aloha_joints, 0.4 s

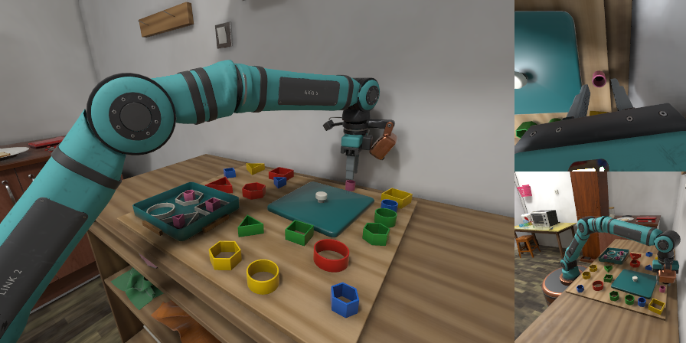R joints 14 38 58 2 82 63, 994 -232 69, 4 2 -100, 97 22 5, 40. Base. Camera 304 -543 340, 65 68 -34, 71 -70 -5
[0.250, 0.656, 1.005, 0.027, 1.436, 1.092, 0.36, 0.000, 0.000, 0.000]

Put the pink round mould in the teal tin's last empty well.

[0.247, 0.654, 1.056, 0.020, 1.385, 1.095, 0.36, 0.000, 0.000, 0.000]
